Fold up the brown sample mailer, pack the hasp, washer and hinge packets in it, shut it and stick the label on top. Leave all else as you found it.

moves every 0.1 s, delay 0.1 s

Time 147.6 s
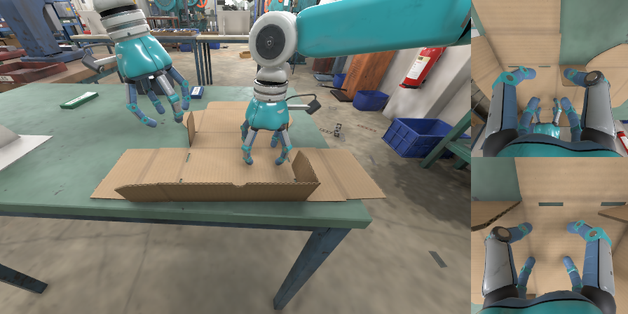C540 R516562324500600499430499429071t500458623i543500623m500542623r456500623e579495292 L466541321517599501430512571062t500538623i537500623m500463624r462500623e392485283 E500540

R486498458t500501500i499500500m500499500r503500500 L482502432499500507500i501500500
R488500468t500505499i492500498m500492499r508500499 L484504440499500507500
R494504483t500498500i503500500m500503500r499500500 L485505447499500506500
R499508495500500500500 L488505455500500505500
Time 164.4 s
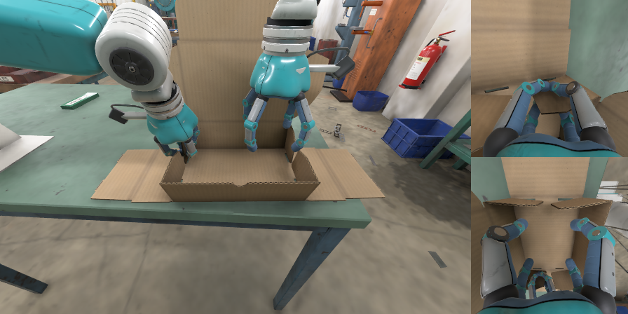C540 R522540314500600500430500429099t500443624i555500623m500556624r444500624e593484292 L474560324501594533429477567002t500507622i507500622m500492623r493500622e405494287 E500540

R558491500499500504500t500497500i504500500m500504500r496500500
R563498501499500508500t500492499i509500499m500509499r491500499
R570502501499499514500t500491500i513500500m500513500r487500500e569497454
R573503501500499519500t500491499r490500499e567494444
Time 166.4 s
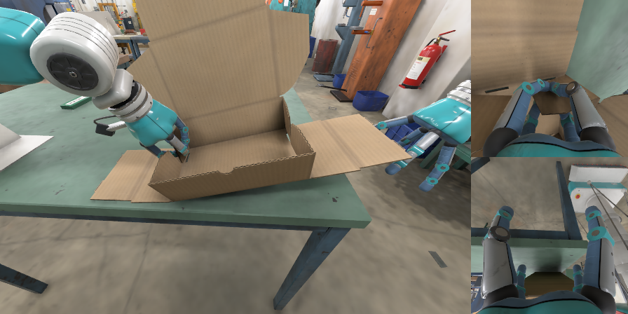C540 R578559315454589499439468428126t500427623i573500623m500573623r428500623e637490256 L472560323528590534426498567001t500507622i507500622m500492623r493500622e391497279 E500540

R491495499500500502500 L503503499499500507500
R493493500500500503500 L504502499498500509500
R493492500500500503500 L504502499498499510500
R493491500500500502500 L504502499499499511500
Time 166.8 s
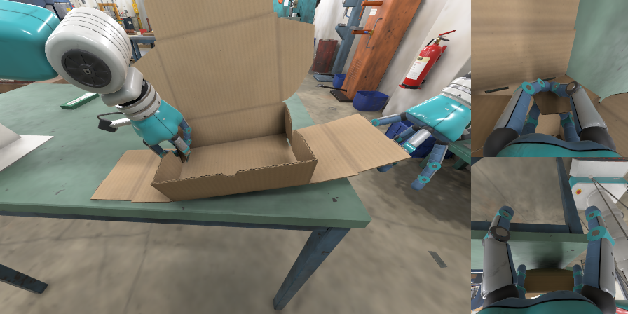C540 R574556315451587499440465428126t500427623i573500623m500573623r428500623e636491257 L473560324518593533426490567001t500507622i507500622m500492623r493500622e397495283 E500540

R491488499 L503503499499500512500
R490486499r499500500 L503503499499500512500
R489484500 L503503499499500512500
R489483501500500499500 L503503499499500513500
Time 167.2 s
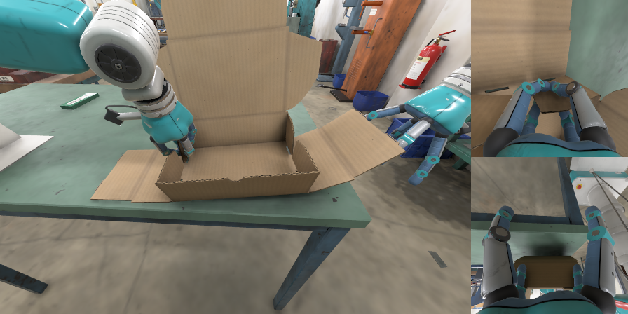C540 R571552315451587498440465428126t500427623i573500623m500573623r428500623e636489258 L474560324502594533428478566002t500507622i507500622m500492623r493500622e405494287 E500540

R493488500 L502503499498500515500
L502503499498500516500m500533470r535500467
Rr498500500 L502503499499500516500
R500499500 L502504499499501515500
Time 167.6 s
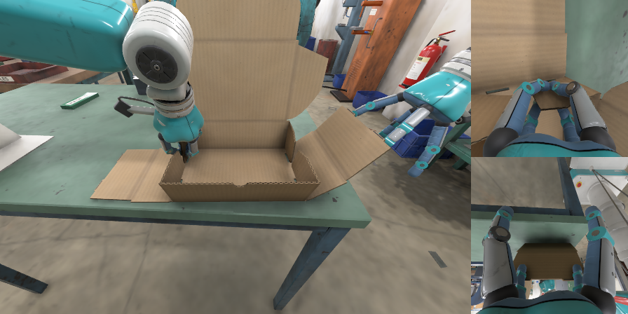C540 R568548315451587498440465428126t500427623i573500623m500572623r428500624e636488259 L474560323484593532434465566003t500508623i507500622m500492623r494500622e415493291 E500540

L501503499499501511500
Rr498500499 L500503499
Lt500473479i466500468m500533471r534500468
hold
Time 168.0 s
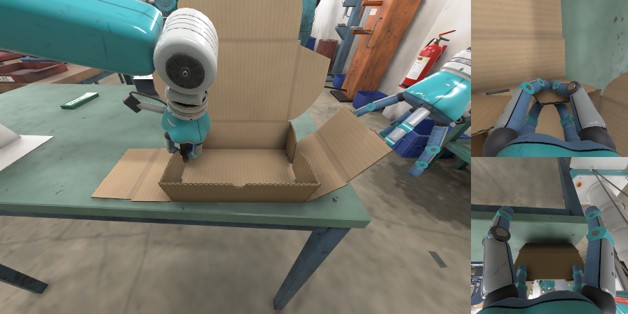C540 R568548315451587498440465428126t500427623i573500623m500573623r428500624e636488259 L475560324475591532437459566004t500509624i508500623m500492623r494500622e419492292 E500540

R499498499t500504501i496500500m500497500r502500499
R494492499500500498500t500508502i489500503m500490503r510500502
R488486498501501497500t500517504i475500505m500475505r525500505
R485485495501501497500t500526504i462500503m500461503r538500503
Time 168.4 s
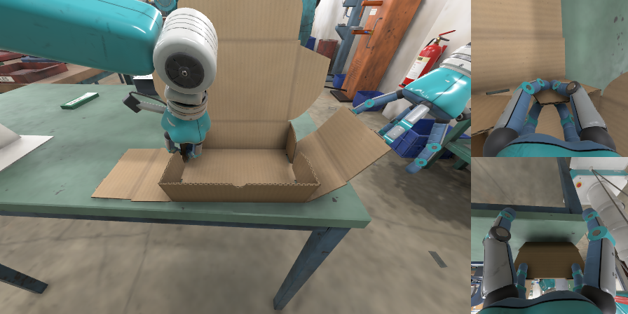C540 R566546315453588499439467428115t500435625i563500626m500564626r437500626e635487260 L475560324475591532437460566004t500509624i508500623m500492623r494500622e419492291 E500540

R485486491500501497500t500518502i472500502m500472502r527500502
R483486485500501496500t500521499i469500496m500469496r530500496
R482486480500500495500t500514497i480500494m500480494r519500494 Lt500472479i466501468m501533472r534501468
R481488478500500495500t500494496i517500496m500518495r481500494e498490506
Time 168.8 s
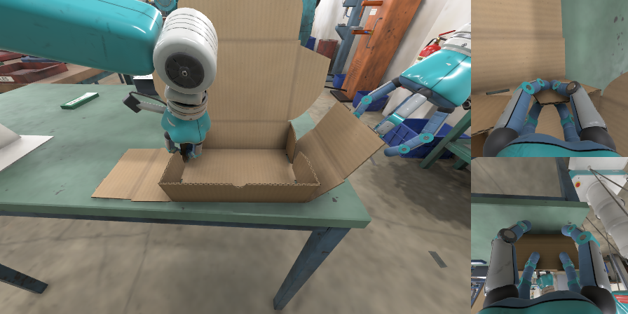C540 R559540308459591500436471429052t500461626i527500625m500526625r474500625e635484262 L475560324475591532437460566004t500509624i508500623m500492623r494500622e419492292 E500540

R481490478500500496500t500495497i518500498m500521497r477500496 Li466501467m501533472r534501468
R481494482501499497500t500486498i527500499m500529498r463500495
R480497488503499497500t500484500i523500499m500523499r463500493 Li466501467m501533472r534501468
R480498492505500497500t500483500i520500499m500518500r465500492 Lt500472478i466501467m501533473r534501468
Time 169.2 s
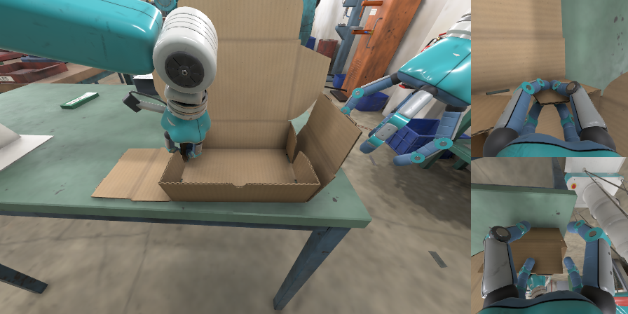C540 R551538301464593501435476428090t500449624i550500624m500552623r443500621e633482265 L475560324475591532437459566004t500509624i508500623m500492623r494500622e419492292 E500540

R480499495505500498500m500512500r473500492 Li466501467m501533473r534501468
R480501497506500501500r484500495 Li466501467m501532473r534501468
R481504499506500502500r493500499 Li466502467m501532473r534502468
R482507499507500502500r500500502 Li466502467m501532473r534502468
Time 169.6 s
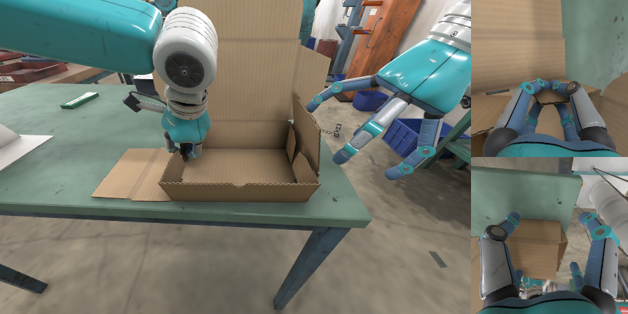C540 R543539300464593510434482427113t500437623i563500623m500563623r418500615e629485269 L475560324475591532437459566004t500509624i508500623m500492623r494500622e419492292 E500540

R483510501508499503500i499500500m500499500r506500504 Li466502467m501532473r534502468
R485512501508499504500r510500505 Lt501472478i465502467m501532473r534502468
R486514500508499504500r513500505 Lt501472478i465502467m502532473r534502468
R489514499508498504500r515500506 Lt501472478i465502467m502532474r534502468
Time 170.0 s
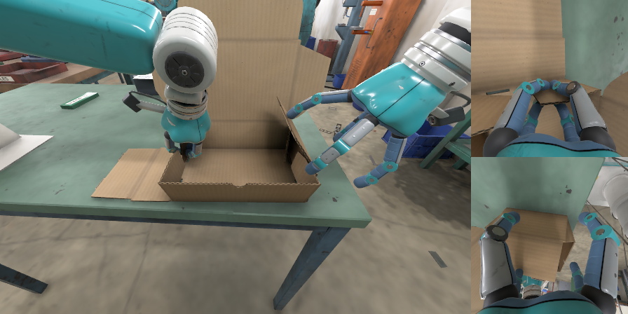C540 R536544300459589520436488424112t500437623i562500623m500562623r423500619e626492270 L475560324475591532437459566004t500509624i508500623m500492623r494500622e419492292 E500540

R492515499507498504500t500501500r514500505 Lt501472478i465502467m502532474r534502468
R497514500505499503500t500501501i494500501m500494501r513500505 Lt501472478i465502467m502532474r534502468
R500512500504500501500t500510502i482500502m500482502r522500505 Li465502466m502532474r534502468
R501510500503500500500t500519502i469500500m500469500r534500503 Li465502466m502532474r534502468
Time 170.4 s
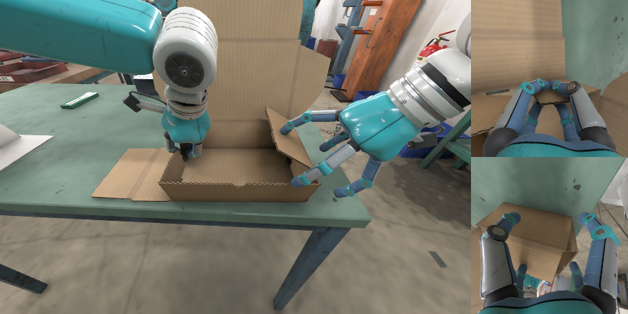C540 R533549301454585527437491422107t500439624i557500624m500559624r434500623e627498266 L475560324475591532437459566004t500509624i508500623m500492623r494500622e419492292 E500540

R501509501t500518501i472500499m500470499r533500502 Lt501472477i465502466m502532474r534502468
R503509503501500498500t500506500i490500500m500481501r517500501 L499505499498501502500t501472477i465502466m502532474r534502468
Rt500500499i498500498m500487498r509500498 L499506498498501501500t501472477i465502466m502532474r534502468
R501501502t500506497i497500497m500491497r511500496 L499507498499501500500t501472478i465502467m502531475r533502469
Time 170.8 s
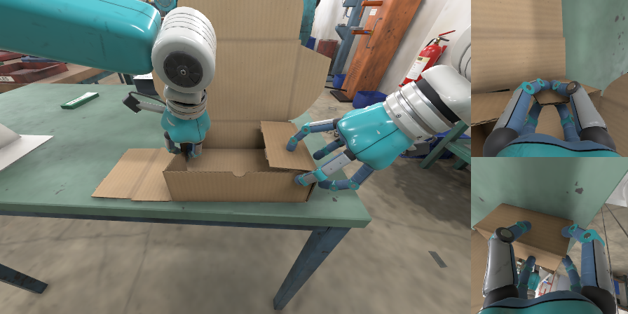C540 R533551301453584529438493422073t500453625i535500624m500540624r455500626e627499266 L475560324477592532436461566004t500509623i508500623m500492623r494500622e418492291 E500540

R500501503t500497498i514500499m500512499r495500497 L499508498499501499500t501472478i465502466m502531475r534502469
R499501503500501499500m500514500r493500498 L499508498498501499500t501472478i465502466m502531475r533502469
R499500504m500516499r490500499 L498509498498501499500t501472478i466502466m502531475r533503469
R497500504500500499500m500507499r493500499 L498510497498500499500t501472478i466502466m502531475r533503469
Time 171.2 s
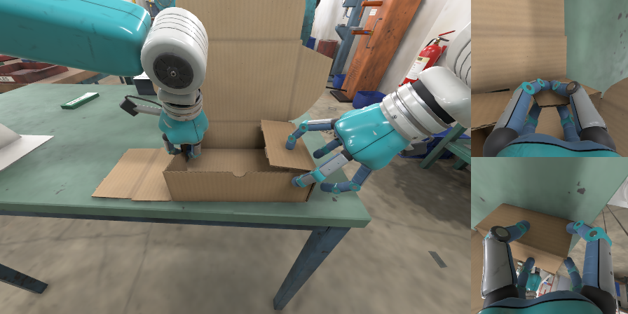C540 R533552302454584529438493422086t500451623i547500623m500551623r450500622e626500266 L475561323482592534434463566003t500508623i508500622m500492623r494500622e415493291 E500540

R496499504m500500499 L498510498497500499500t501472478i466502466m502531475r533503469
R496499503500501499500m500497500r498500500 L498509498497501500500t501473478i466502467m502531475r534503469
R496498504500501499500m500496501r500500501 Lt501473478i466502467m502531475r534503469
Rm500496501r501500501 Lt500474480i467500470m500535468r534500470
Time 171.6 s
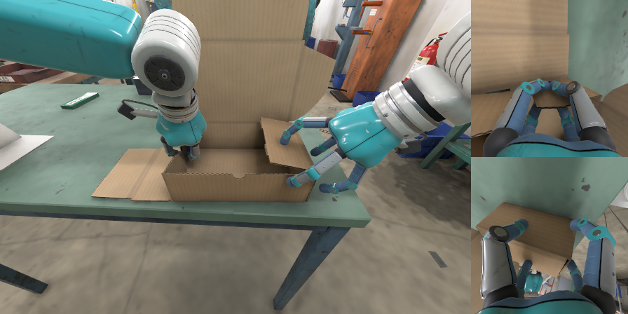C540 R531551303455584530437494422088t500450623i549500623m500552622r446500622e624500268 L475561323485593534433465566003t500508623i507500622m500492623r493500622e413494290 E500540

R499499502500500499500m500496501r502500501 L499508499
Rr503500501
Rr504500501
R499501501t500503500i498500500m500499500r506500501
R497503500498501498500
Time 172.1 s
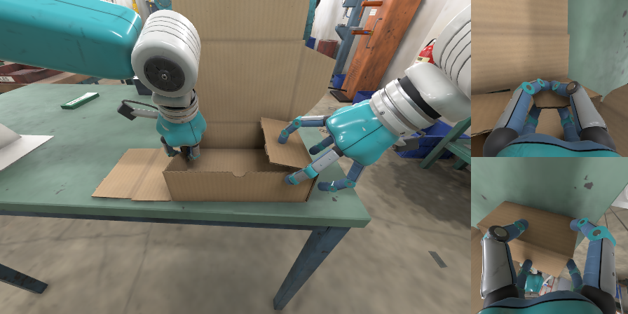C540 R531551303456584530437495422087t500450623i549500623m500551623r447500623e624500268 L475561323485593534433465566003t500508623i508500622m500492623r494500622e413494290 E500540

R496505498495503496500m500499500
R495506498494504494500m500499500r505500500
R495507497494503493500t500502500i494500500m500494500r506500500
R496506497494502493500t500509499i484500498m500483499r516500499
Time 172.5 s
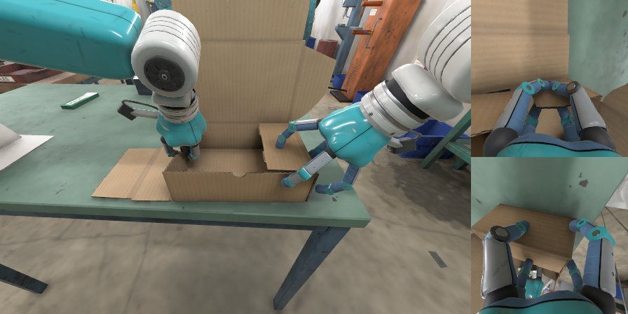C540 R530553302462589526434494425084t500453623i547500623m500551623r449500623e619501272 L475561323485593534433465566003t500508623i508500622m500492623r494500622e413494290 E500540

R498506498494502493500t500504500i491500500m500490500r509500500
R499505498494502492500t500506499i491500499m500489499r511500499
R499504498494502491500
R500505498493502490500t500500501i504500501m500498500r504500500
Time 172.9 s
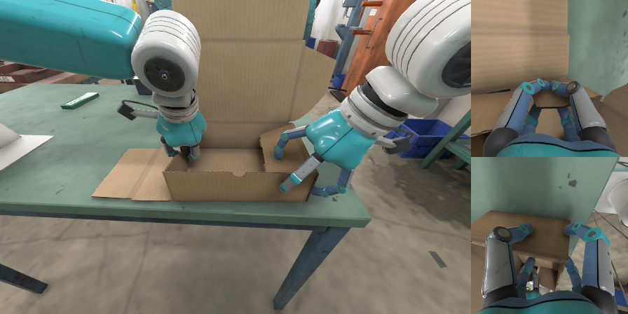C540 R529556301472594520431495428069t500459623i538500622m500542623r455500623e613501277 L475561323485593534433465566003t500508623i508500622m500492623r494500622e413494290 E500540

R500505497493502491500t500503501i502500501m500500501r500500501
R500505497495502491500t500503500i495500500m500495500r506500500
R501505498496502492500t500506499i489500498m500491499r511500499
R502505498497501493500
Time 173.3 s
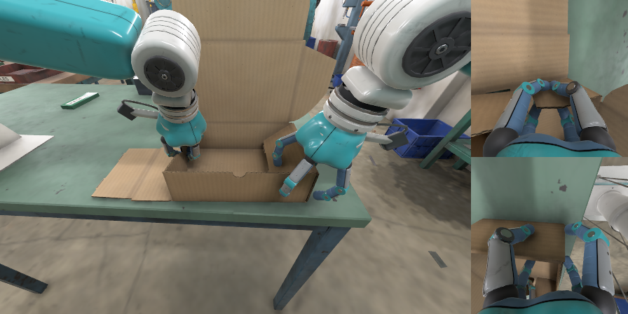C540 R529558300486598513429499430063t500463623i536500623m500539623r455500623e607500281 L475561323485593534433465566003t500508623i508500622m500492623r494500622e414494290 E500540

R503505498498501493500i494500499r510500499
R502505498499501493500
R502506498501501494500
R503506497502500495500 L499506499496500502500
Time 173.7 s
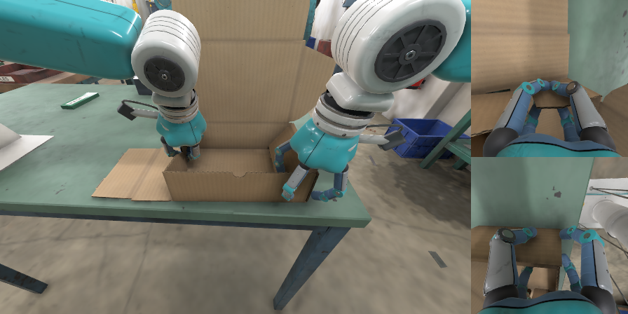C540 R530560299495599511428505431053t500466622i529500622m500533622r461500622e603501283 L475561323485593534433465566003t500508623i508500622m500492623r493500622e414494290 E500540

R504504496502500496500 L499505500495500502500
R505502494503501498500 L499504500495501502500
R506501491504500499500t500505499i495500499m500495499r510500499 L499503500495501502500
R505500493 L499502500495500502500
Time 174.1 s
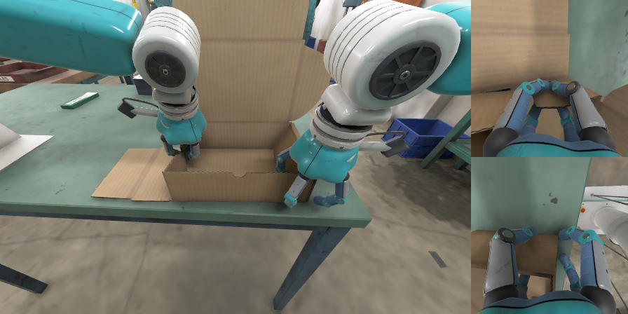C540 R532562297500599516428511431053t500466622i528500622m500532622r461500623e604502282 L475561323485594531434467567003t500508623i508500622m500492623r493500622e414493290 E500540

R502499497t500506499i495500499m500494499r511500498 L499502499495500502500
Rt500505499i494500499m500494499r512500498 L499502500
Rt500506499i493500499m500493499r514500497
R501499499500501502500t500506499i492500498m500493498r515500497
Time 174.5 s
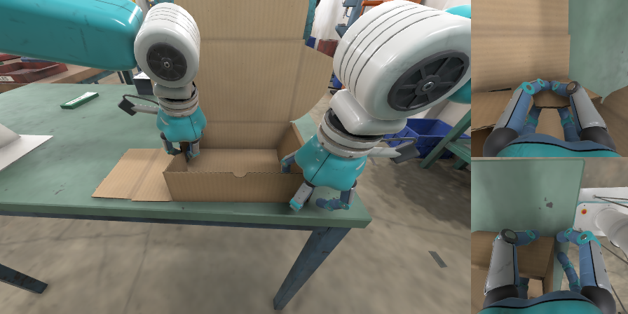C540 R533562296500598517429512431040t500473621i522500620m500526621r465500622e604502282 L475561323485595528434470568003t500508623i508500622m500492623r493500622e414493290 E500540

R502500499500501505500t500506499i492500498m500492498r517500496
R503500499500500508500t500506499i492500498m500492498r518500496
R504500499500500511500t500506499i492500498m500492498r519500495
R504500499500500514500t500507498i492500497m500492498r520500494 L498502500
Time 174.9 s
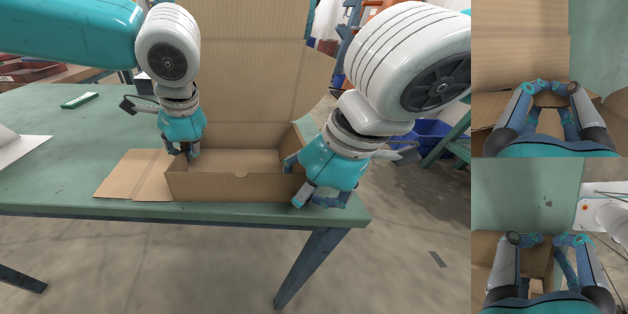C540 R533562295491598518428506431024t500480620i514500619m500517619r470500622e610502278 L475561323486595528434470569003t500508623i508500622m500492623r493500622e414493290 E500540

R505501500500500515500t500507498i492500497m500491497r521500493
R504500500500500510500t500507498i491500496r522500491
R503500500500501504500t500506497i490500495m500491495r524500489
Rt500506497i490500495m500491495r527500488 L497502500
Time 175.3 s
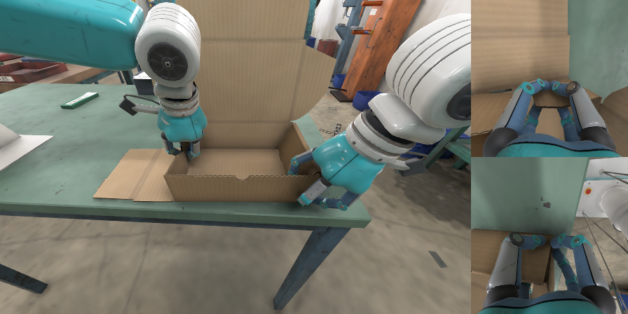C540 R533562295475595517428494431017t500483620i511500618m500514619r470500623e617503273 L475561323486595528434470569003t500508623i508500622m500492623r493500622e414493290 E500540

Rt500507496i490500494m500490494r527500487
R501499500t500508496i489500494r528500487 Lt500480486i473500478m500528477r528500478
Rt500509496i488500493m499489494r529500486 Lt500493496i490500494m500511494r511500494
Rt500510495i487500492m499488493r530500485 Lt500501500i501500500m500499500r499500500
Rt500511495i486500492m499487493r531500484 Lt500502500i502500500m500498500r498500500
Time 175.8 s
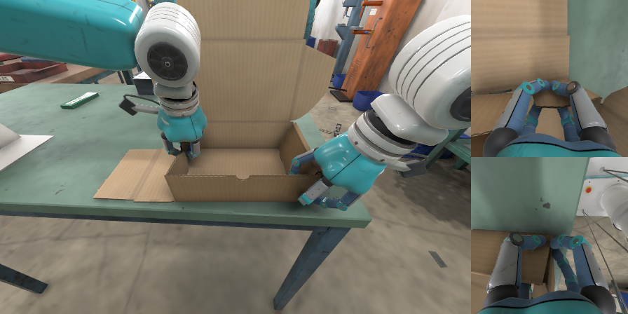C540 R534562295475595518427494431016t500483620i510500618m500513618r471500623e617503273 L475560323486595528434470569004t500509623i508500623m500492623r493500622e414493290 E500540

Rt500512494i486500491m499486492r532500483 Lt500503500i503500500m500496500r497500500
Ri485500490m499485491r533500482 Lt500504500i504500500m500495500r496500500
Rt500513493i484500489m499485490r534500481 Lt500513500i513500500m500485500r486500501
Rt500514492m499484489r535500480 Lt500513500i515500500r483500501
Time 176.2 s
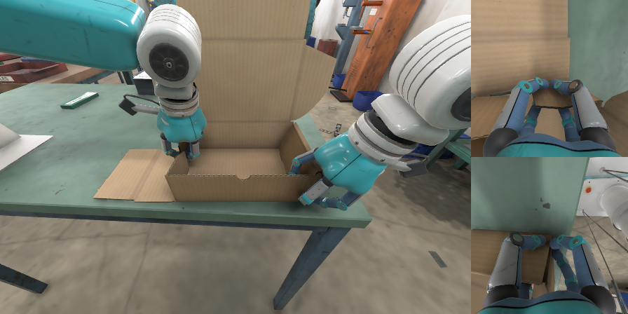C540 R534562295475595517427494432016t500483620i510500618m500512618r472500623e617503273 L474561323484595527434470569011t500513623i512500623m500488623r490500622e414493290 E500540

Rt500515491i483500488m499483489r535500479 Lt500508500i511500500m500491500r487500501
Rt500516491i482500487m499483488r536500478 Li504500500r495500500
Rt500517490i481499486m498482487r537499477 L501496499t500503500i504500500m500496500r496500500
Rm498481487r537499476 L504480495t500506500i506500500m500493500r495500500
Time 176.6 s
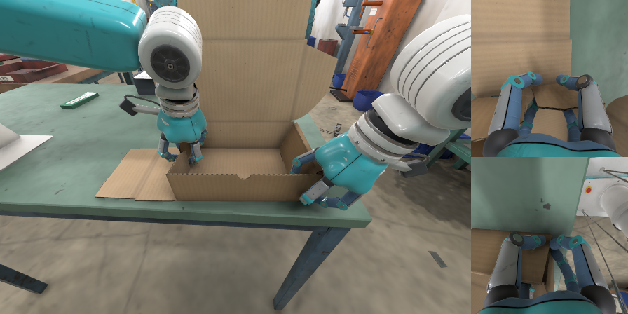C540 R534562295475595518427494432014t500483620i509500618m500511618r473500623e617503273 L474561323484595526434470569032t500523623i524500623m500477623r476500623e415493290 E500540

Rt500518488i484499488m498484489r536499476 L507462489m500494500
Rt500516490i487499491m498488492r532499480 L511449483i504500500
Rt500518488i484499488m498485489r533499478 L515446480t500495500i496500500m500505500r504500500
Rt500513493i490498494m498492495r525498486 L522465483499500499500t500495500i496500500m500505500
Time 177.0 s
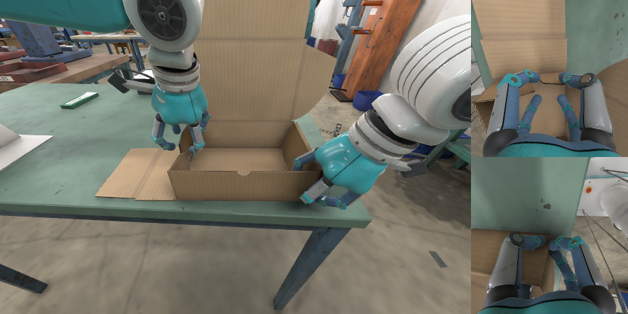C540 R534562295475595518427494432013t500483620i507500617m500509617r477500621e617503273 L478545318484595527434470569044t500529623i529500623m500471623r472500623e416484293 E500540

R499499499500500499500t500509496i495499497m498496498r517499492 L530488488497500497500t500495500i496500500m500505500
R499499499500500494500t500503499i498500499m499499499r506499498 L538499493495500493500t500495500i495500500m500505500r505500500
R498499499500500488500t500501500i499500500m500499500r501500500 L544500498494500490500t500495500m500505500r505500500
R498499500500500485500r501500500 L551501502491500486500t500495500i496500500m500505500r505500500
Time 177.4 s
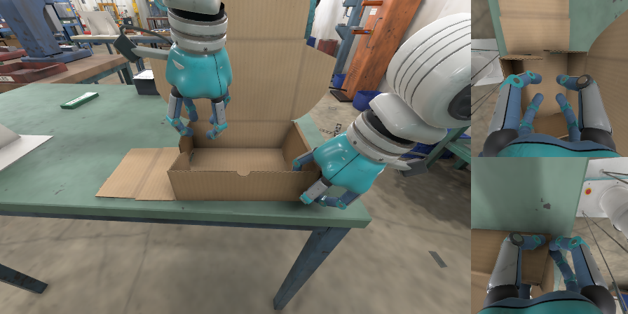C540 R534562295481597518427498432014t500482620i507500617m500509617r477500621e613502276 L492539313491597522432478570031t500522623i524500623m500477623r477500623e426485294 E500540

R498499500499500486500t500502499i499500500r501500500 L558502506489501483500t500495500i495500500m500506500r505500500
R498499499499500490500i499500499 L567504511488501481500t500495500i495500500m500506500r505500500
R499499499500500494500t500495502i511500506m500507506r497500502 L568506514488501480500t500495500i495500500m500506500r505500500
R500499499500500497500m500506506 L544504509492501486500t500495500i495500500m500506500r505500500
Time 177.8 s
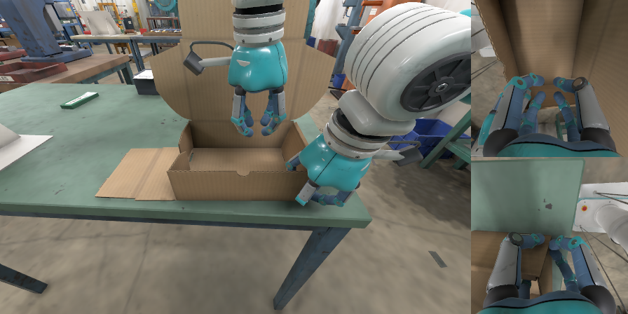C540 R533562295498599517428511432015t500480621i508500617m500509617r475500622e605502281 L520541316516599504431508572019t500516623i519500623m500484624r483500623e444491292 E500540

Rm500504505 L515501503t500495500i495500500m500506500r505500500
R499499499m500499502r499500500 Lt500495500i495500500m500506500r505500500
Rm500496500 Lt500495500i495500500m500506500r505500500
Rm500495500 Lt500495500i495500500m500506499r506500500
